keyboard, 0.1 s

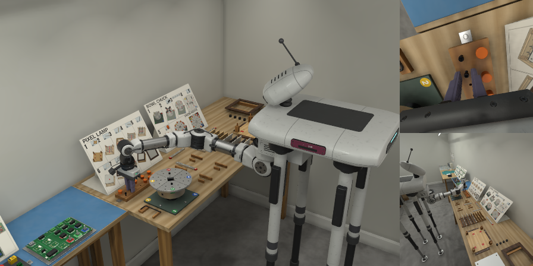R -357 1163 1747, 1 100 1, -79 0 61, 20. Base. Camera 2063, -1 45 89, 100 2 0

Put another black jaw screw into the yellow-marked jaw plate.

> x20
